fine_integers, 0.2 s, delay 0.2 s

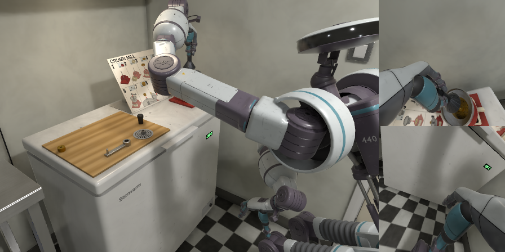R 250 131 521, 0 0 -100, 100 8 0, 119, tips 21 -14 152, 30 130 154, 6 130 155. L 913 18 1130, 4 -1 -100, -59 80 -3, 12, tips 22 -41 153, 35 -72 154, 9 -75 155. Base. Camera -236 824 1428, 72 -51 -47, -57 -82 1
24952,13121,52062,21244,23133,63,11900,2130,-1364,15189,2995,12963,15359,575,13029,15450,91326,1848,113026,-9749,29532,-313,1188,2228,-4121,15266,3462,-7187,15412,907,-7510,15469,0,0,0

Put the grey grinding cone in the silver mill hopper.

24945,13133,52059,21241,23128,63,11900,2124,-1353,15192,2996,12954,15362,572,13023,15453,91392,1863,107077,-9745,29543,-338,0,2276,-6916,14169,3094,-5872,14937,813,-5977,14753,-2,-2,-1
